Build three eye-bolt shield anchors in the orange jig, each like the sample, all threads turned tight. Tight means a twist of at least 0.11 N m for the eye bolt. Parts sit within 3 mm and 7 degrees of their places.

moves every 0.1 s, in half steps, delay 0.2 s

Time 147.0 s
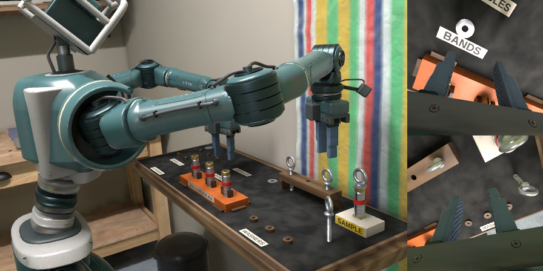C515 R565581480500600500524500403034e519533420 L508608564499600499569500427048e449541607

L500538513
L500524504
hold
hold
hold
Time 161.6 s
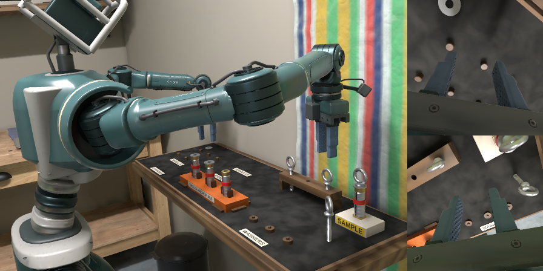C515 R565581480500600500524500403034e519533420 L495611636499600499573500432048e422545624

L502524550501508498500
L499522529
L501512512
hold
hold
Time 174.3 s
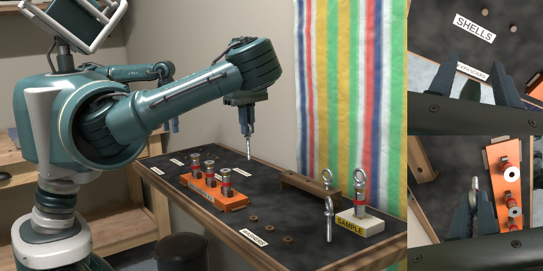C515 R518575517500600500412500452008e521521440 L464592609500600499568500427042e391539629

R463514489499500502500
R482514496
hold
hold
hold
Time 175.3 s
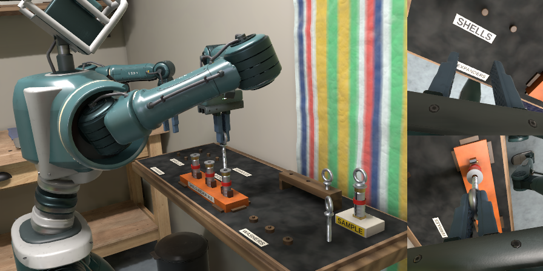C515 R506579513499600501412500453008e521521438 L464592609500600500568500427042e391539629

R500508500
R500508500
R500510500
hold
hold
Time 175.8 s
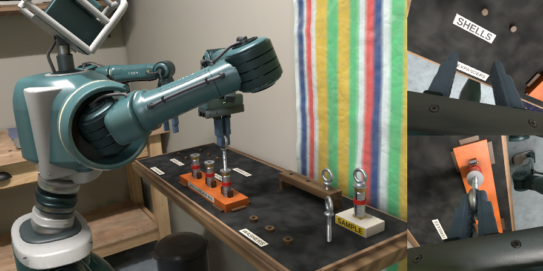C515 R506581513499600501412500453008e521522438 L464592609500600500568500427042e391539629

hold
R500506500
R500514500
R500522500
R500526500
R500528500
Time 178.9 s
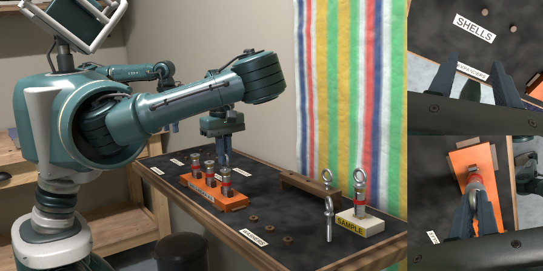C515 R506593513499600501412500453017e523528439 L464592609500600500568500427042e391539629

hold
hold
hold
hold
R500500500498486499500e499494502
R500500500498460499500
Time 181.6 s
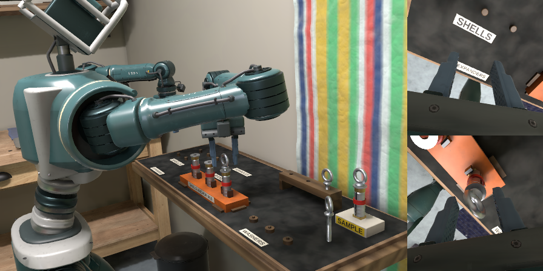C515 R506594513499600500600501506038e525536439 L464592609500600500568500427042e391539629

hold
hold
hold
hold
R500500500500516500500
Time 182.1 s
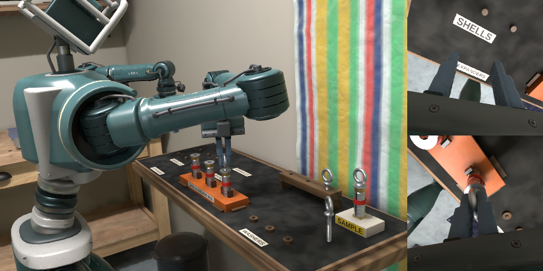C515 R506594513499600500600501506008e525535439 L464592609500600500568500427042e391539629

R500500500500548500500
R499500502500580500500e498488504
R499500502500602500500
R500500500500614500500
R500500500500620500500e497488501
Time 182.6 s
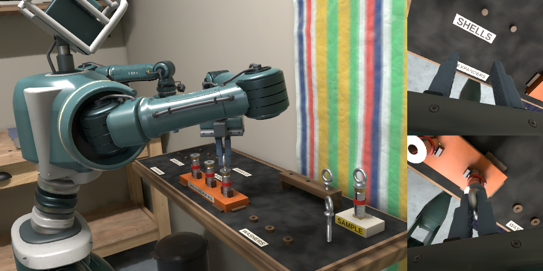C515 R506594513499600500593501464008e524534440 L464592609500600500568500427042e392539629

R500500500500620500500
R500500500500620500500
R500500500500622500500e498488499
R500500500502620501500
R499500502502620501500e496486503
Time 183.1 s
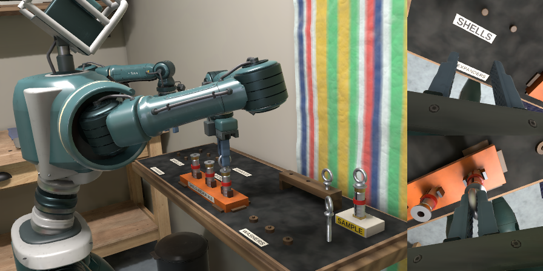C515 R506594513500600500510500400008e524531440 L464592609500600500568500427042e391539629

R499500502500620500500
R499500502500620500500
R500500500502620501500e496486500
R500500500502620501500
R499500502500620500500
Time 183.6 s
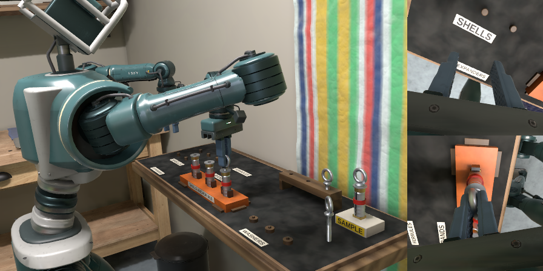C515 R506594513499600499415499447008e523528440 L464592609500600500568500427042e392539629

R499500502500620500500e496484500
R499500502502620501500
R499500502502620501500
R499500502500620500500e495480502
R499500502500622500500 L500500500
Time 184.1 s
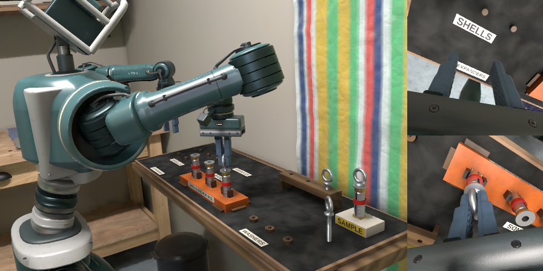C515 R506595513499600500415499553008e522524441 L464592609500600500568500427042e391539629

R499500502500622500500
R499500502502620501500e493482501
R497500501502620501500
R497500501500620500500
R499500502500620500500
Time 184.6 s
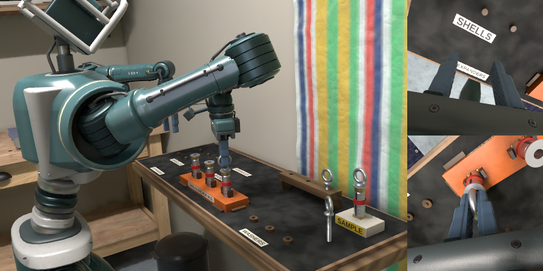C515 R506595513499600500511501599008e520518442 L464592609500600500568500427042e392539629

R499500502502610501500e491478505
R499500502502594501500
R497500501502566501500
R500500500502532501500
hold
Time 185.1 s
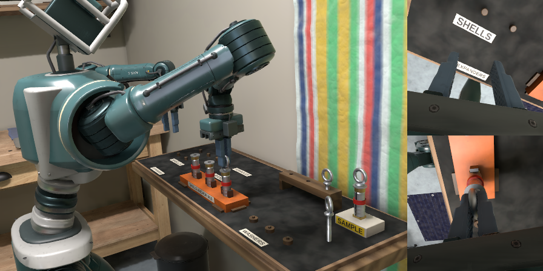C515 R506595513500600500588500547008e518514443 L464592609500600500568500427042e392539629

hold
R499500502
R499500502500500500537
hold
hold
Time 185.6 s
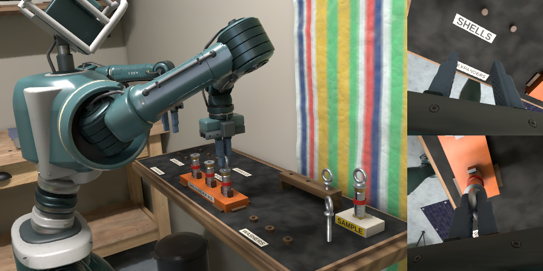C515 R506595513500600500592500539008e518514443 L464592609500600500568500427042e392539629

hold
hold
hold
hold
hold
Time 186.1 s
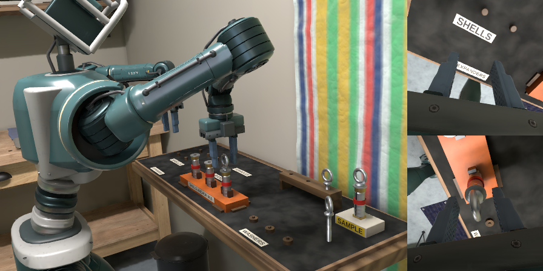C515 R506595513500600500592500539045e518514443 L464592609500600500568500427042e391539629

R500500500500484500500
R500500500500458500500
R500500500500428500500
R501500498500402500500
R501500498500386500500
R500502500500380500500e506516496
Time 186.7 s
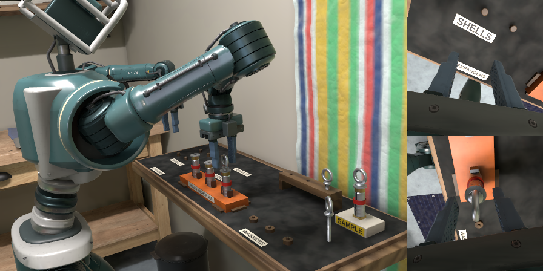C515 R506595513499600500570500572045e520517442 L464592609500600500568500427042e391539629

R500500500500380500500
R500498500500380500500
R501500498500380500500
R502502501500380500500e505514498
R500502500501380498500
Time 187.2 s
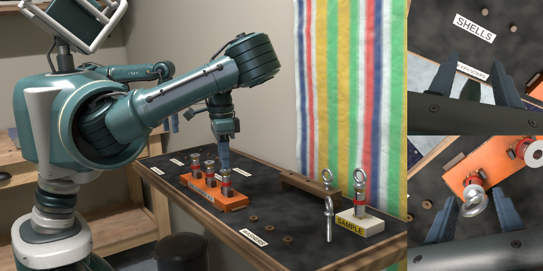C515 R506595513499600500467500594045e522522441 L464592609500600500568500427042e391539629

R500500500501380498500
R501500498500380500500
R502500501500380500500e504512497
R500500500500380500500
R500500500500380500500
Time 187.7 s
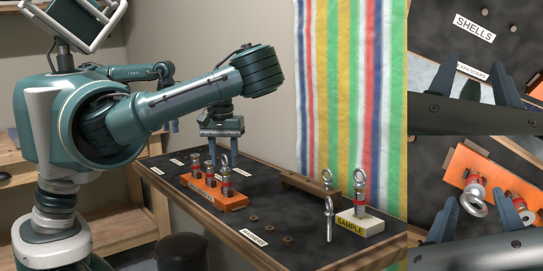C515 R506595513499600500401499512045e523526441 L464592609500600500568500427042e391539629

R500500500500380500500
R500500500500380500500e503510499
R500500500500380500500
R500500500500380500500
R500500500500380500500
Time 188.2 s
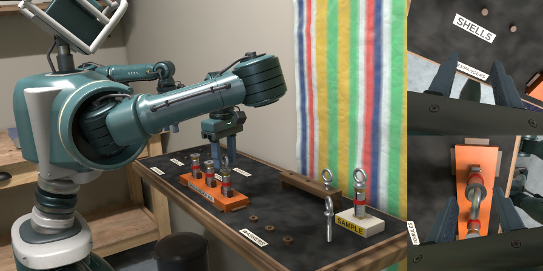C515 R506595513499600500445500416045e524530440 L464592609500600500568500427042e392539629

R500500500500380500500e502510501
R500500500500380500500
R500500500500380500500
R500500500498380499500e502506501
R500500500500380500500
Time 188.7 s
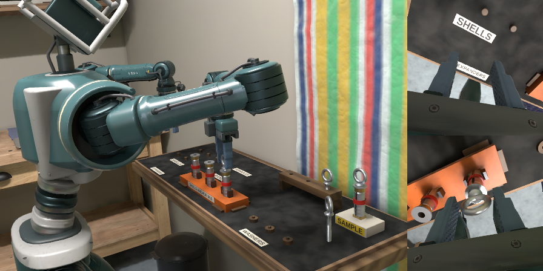C515 R506595513499600500551501414045e524534440 L464592609500600500568500427042e391539629

R500500500500392500500
R501500498500412500500
R500500500500442500500
R500500500500474500500
Re499494502
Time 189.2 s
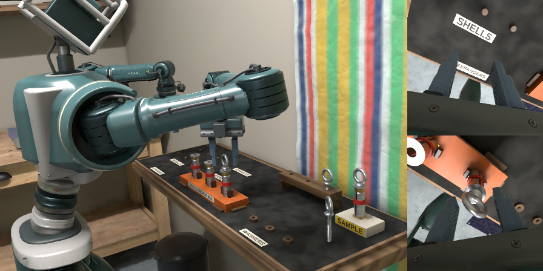C515 R506595513499600500600501492045e525536440 L464592609500600500568500427042e391539629

hold
hold
hold
R500500500500500500462
hold
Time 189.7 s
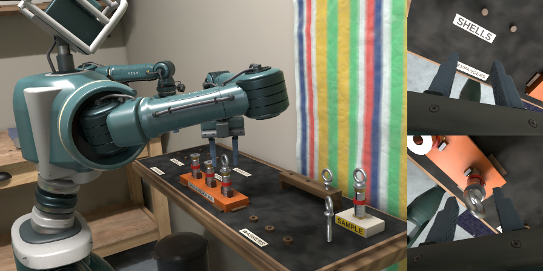C515 R506595513499600500600501498045e525535440 L464592609500600500568500427042e392539629

hold
hold
hold
hold
hold
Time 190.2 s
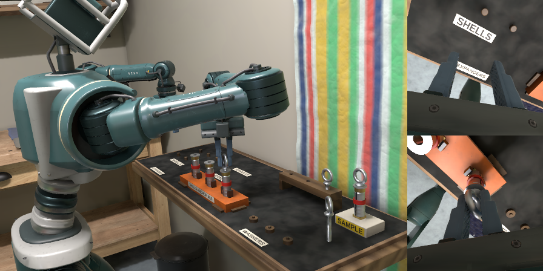C515 R506595513499600500600501498008e525535440 L464592609500600500568500427042e391539629

hold
R500500500500514500500
R500500500500540500500
R500500500500572500500
R500500500500600500500e497488501
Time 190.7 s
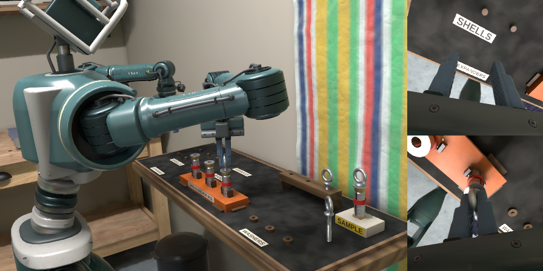C515 R506595513499600500599501484008e525535440 L464592609500600500568500427042e391539629

R500500500500614500500
R499500502500620500500
R499500502500620500500e498488504
R500500500500620500500
R500500500500620500500
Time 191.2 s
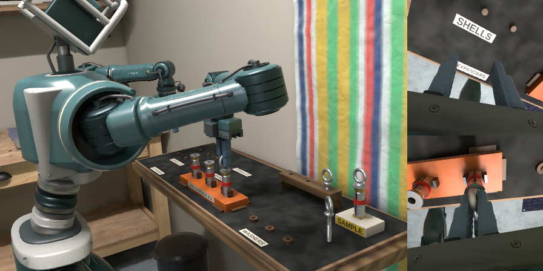C515 R506595513499600500538500408008e524532440 L464592609500600500568500427042e391539629

R500500500500620500500e496486503
R499500502500620500500
R499500502500620500500
R500500500500620500500e496486498
R500500500500620500500
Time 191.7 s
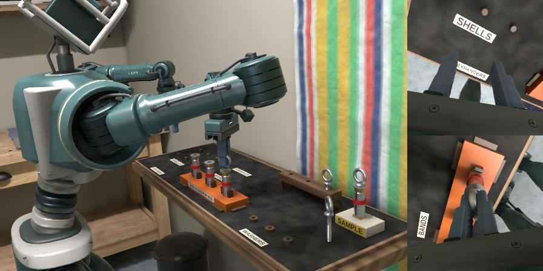C515 R506595513499600499434499425008e524529441 L464592609500600500568500427042e392539629

R500500500501620498500
R499500502501622498500e496482498
R499500502502620501500
R499500502502620501500
R499500502500620500500e496482500
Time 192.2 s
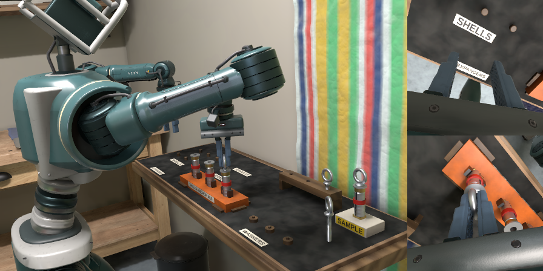C515 R506595513499600500404499526008e523525441 L464592609500600500568500427042e392539629

R499500502500620500500
R499500502500620500500
R499500502502620501500e493482501
R499500502502620501500
R497500501502620501500
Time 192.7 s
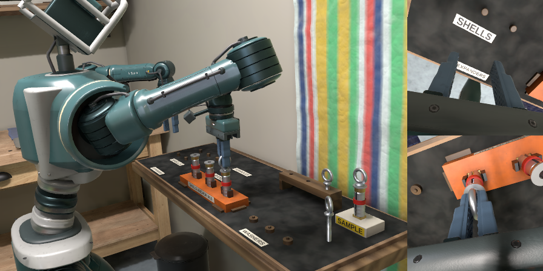C515 R506595513499600499481500598008e521521442 L464592609500600500568500427042e392539629

R497500501500620500500
R497500501500620500500e492478507
R499500502502610501500
R499500502502588501500
R499500502502558501500
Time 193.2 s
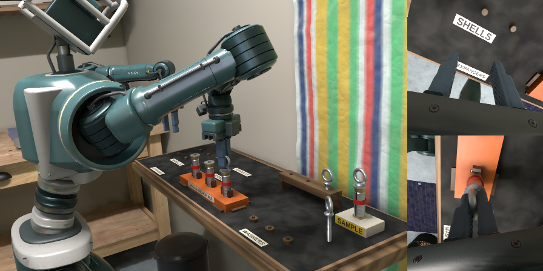C515 R506595513500600499578500562008e519516443 L464592609500600500568500427042e392539629

R499500502502526501500
hold
hold
R500500500501500503537
hold
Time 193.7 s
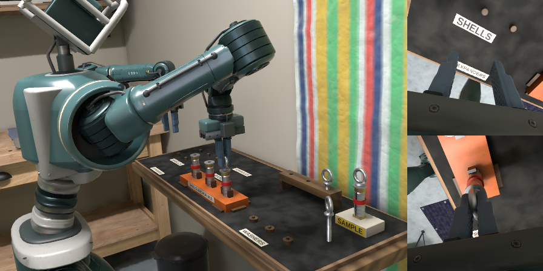C515 R506595513500600500592500540008e519515443 L464592609500600500568500427042e392539629

R500500500500500500500
hold
hold
hold
R500500500500494500500
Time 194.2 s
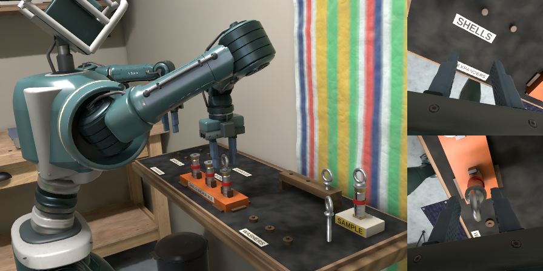C515 R506595513499600500592501540045e519515443 L464592609500600500568500427042e391539629

R500500500500472500500
R500500500500444500500
R500500500500414500500e504510495
R500500500500392500500
R501500498500382500500
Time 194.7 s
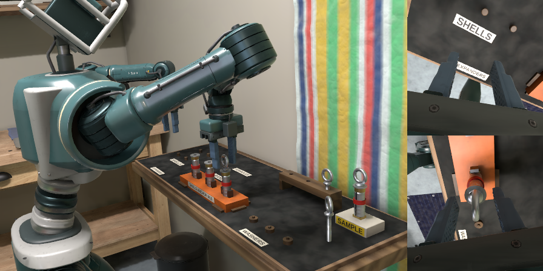C515 R506595513499600500570501572045e519517443 L464592609500600500568500427042e391539629

R501500498500380500500
R500502500500380500500e506516496
R500502500500380500500
R502500501500380500500
R500500500500380500500
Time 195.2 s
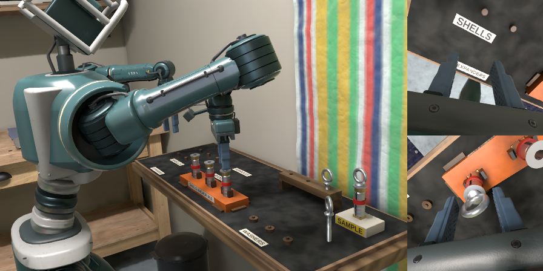C515 R506595513499600500467500594045e521522442 L464592609500600500568500427042e391539629

R500500500502380501500e504514497
R500500500500380500500
R500498500500380500500
R500500500500380500500
R501500498500380500500e503512499
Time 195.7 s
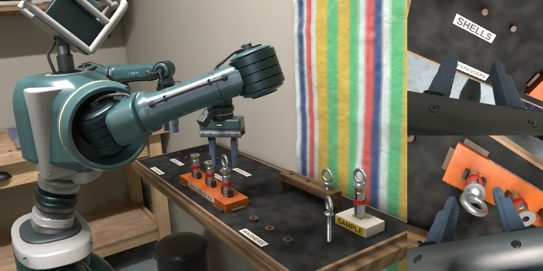C515 R506595513499600500401499512045e523526441 L464592609500600500568500427042e391539629

R500500500500380500500
R500500500500380500500
R500502500500380500500e503510499
R500500500500380500500
R500500500500380500500
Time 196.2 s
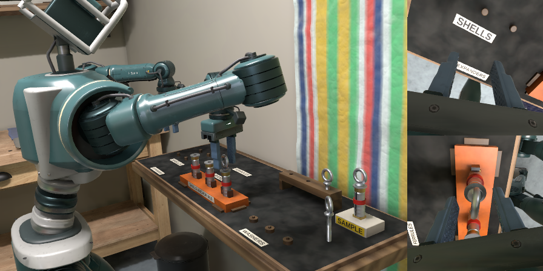C515 R506595513499600500445500416045e524530440 L464592609500600500568500427042e391539629

R501500498500380500500
R501500498500380500500e501508498
R500500500500380500500
R499500502500380500500
R500500500500380500500
